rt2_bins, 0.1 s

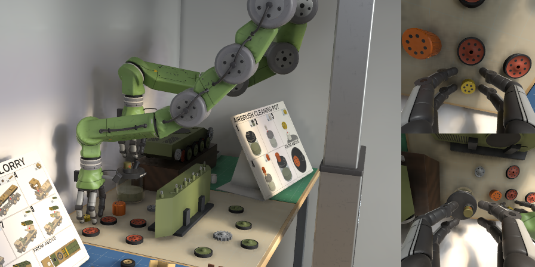R 525 44 168, 0 0 -100, -8 100 0, 36, tips 18 -26 146, 18 26 146, -18 26 146, -18 -26 146. L 572 231 15, 0 0 -100, -18 98 0, 38, tips 19 27 147, 18 -27 146, -18 -28 147, -18 28 147. Base. Camera -172 1569 639, 29 -93 -24, -95 -31 4

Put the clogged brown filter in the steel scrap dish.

0 128 127 126 128 128 128 183 128 128 128 128 128 128 128 128 128 128 128 128 128 128 128 128 128 128 178 128 128 128 128 128 128 128 128 128 128 128 128 128 128 128
